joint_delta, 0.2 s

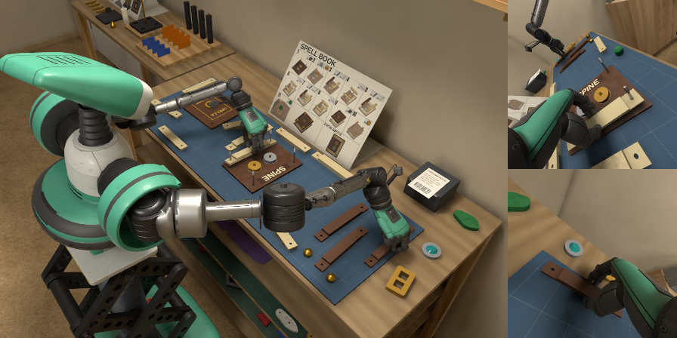R joints 98 40 -120 47 73 -77 105, 609 -501 26, 0 0 -100, 0 -100 0, 22, tips 15 28 124, 24 65 125, 6 66 125, -10 42 59, -21 41 53. L joints 59 20 -41 72 77 -87 -59, 547 56 49, 0 -1 -100, 3 100 -1, 19, tips 17 -32 122, 24 -67 126, 7 -66 125, -10 -42 57, -22 -42 51. Torso joints 258. Base. Camera -193 -859 1081, 46 56 -70, 77 -63 0

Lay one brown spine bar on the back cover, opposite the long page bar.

R495491502484503501493485t501504499i500497499m500498499r501499500l501500500 L488499497488497511485485t499494499i499506498m500504499r500500500l500500500 T499 B500500500
